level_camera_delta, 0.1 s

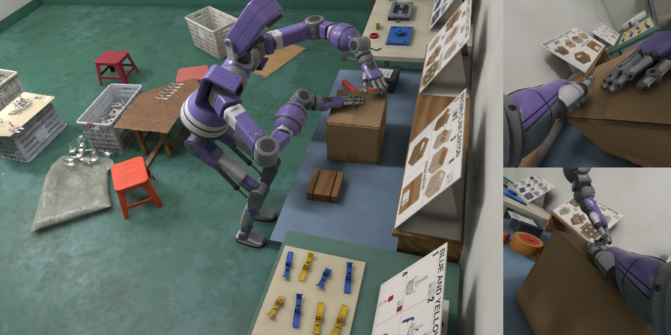R 218 1182 1559, 41 91 6, 90 -42 13, 31, tips 55 104 74, 27 145 95, 4 154 101, -18 146 97. L 357 1136 1615, 8 96 -25, -29 26 92, 0, tips 64 -95 80, 23 -80 105, 5 -84 111, -13 -78 105. Base. Camera 1326, -10 67 73, 99 14 0

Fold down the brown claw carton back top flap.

R500502499500500502498t500499500i498496504m501499501r499500500 L502502500501499500500i500500500m500499501r500500500 B500500500
